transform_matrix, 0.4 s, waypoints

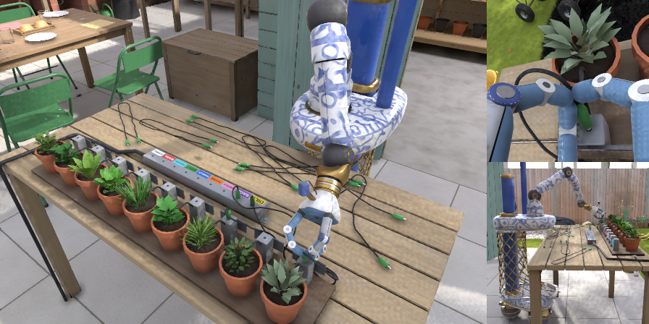R 670 254 127, 87 19 -46, -24 -67 -71, 2, tips 0 -3 133, 11 7 133, -10 5 131. Base. Camera 1145 458 736, -64 -49 -58, -60 80 -1
matrix: 0.441 -0.236 0.866 0.670 -0.721 -0.667 0.186 0.254 0.534 -0.707 -0.464 0.127; gripper: 0.002; thumb: 0.000 -0.003 0.133; index: 0.011 0.007 0.133; middle: -0.010 0.005 0.131
base: 0.000 0.000 0.000

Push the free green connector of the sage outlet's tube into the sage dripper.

matrix: 0.442 -0.236 0.865 0.669 -0.722 -0.667 0.186 0.253 0.533 -0.707 -0.465 0.126; gripper: 0.000; thumb: 0.000 0.004 0.129; index: 0.003 0.002 0.128; middle: -0.004 0.002 0.128
